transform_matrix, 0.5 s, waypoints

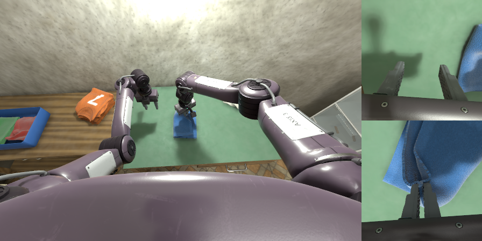R 570 -30 87, 13 -5 -99, -52 84 -12, 6. L 578 169 138, -4 -7 -100, -1 -100 7, 52. Base. Head 0 60. Camera 124 1 778, 49 0 -87, 0 -100 0
right matrix: -0.842 -0.522 0.135 0.570 -0.533 0.845 -0.054 -0.030 -0.086 -0.117 -0.989 0.087; gripper: 0.006
left matrix: 0.999 -0.009 -0.040 0.578 -0.012 -0.998 -0.068 0.169 -0.039 0.068 -0.997 0.138; gripper: 0.052
base: 0.000 0.000 0.000
head: -0.001 1.048

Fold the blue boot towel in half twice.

right matrix: -0.638 -0.757 0.144 0.586 -0.766 0.642 -0.020 -0.045 -0.078 -0.123 -0.989 0.088; gripper: 0.007
head: 0.000 1.047
